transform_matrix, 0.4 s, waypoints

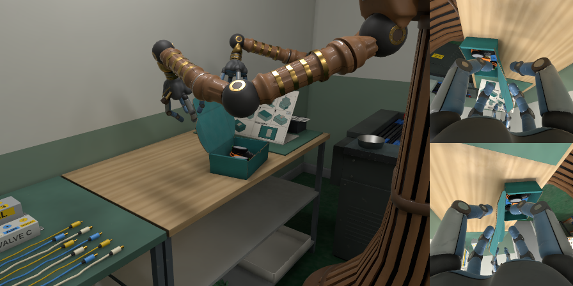R 762 -206 283, -10 42 -90, -67 64 38, 59, tips 0 -40 179, 40 0 179, 0 39 179, -39 0 179. L 761 216 285, -9 -43 -90, 66 65 -38, 59, tips 0 39 179, 40 0 179, 0 -39 179, -40 0 179. Base. Camera 34 1404 642, 43 -84 -33, -89 -46 -1
right matrix: -0.735 -0.670 -0.101 0.762 -0.642 0.640 0.423 -0.206 -0.219 0.376 -0.900 0.283; gripper: 0.059; thumb: 0.000 -0.040 0.179; index: 0.040 0.000 0.179; middle: 0.000 0.039 0.179; ring: -0.039 0.000 0.179
left matrix: -0.744 0.662 -0.093 0.761 0.630 0.649 -0.427 0.216 -0.222 -0.376 -0.900 0.285; gripper: 0.059; thumb: 0.000 0.039 0.179; index: 0.040 0.000 0.179; middle: 0.000 -0.039 0.179; ring: -0.040 0.000 0.179
base: 0.000 0.000 0.000

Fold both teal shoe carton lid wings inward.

right matrix: -0.756 -0.640 -0.133 0.768 -0.629 0.655 0.419 -0.187 -0.181 0.401 -0.898 0.240; gripper: 0.049; thumb: 0.000 -0.035 0.178; index: 0.036 0.000 0.178; middle: 0.000 0.035 0.179; ring: -0.035 0.000 0.179
left matrix: -0.879 0.476 -0.029 0.751 0.444 0.795 -0.414 0.200 -0.174 -0.376 -0.910 0.258; gripper: 0.053; thumb: 0.000 0.036 0.178; index: 0.035 0.000 0.178; middle: 0.000 -0.036 0.178; ring: -0.035 0.000 0.178
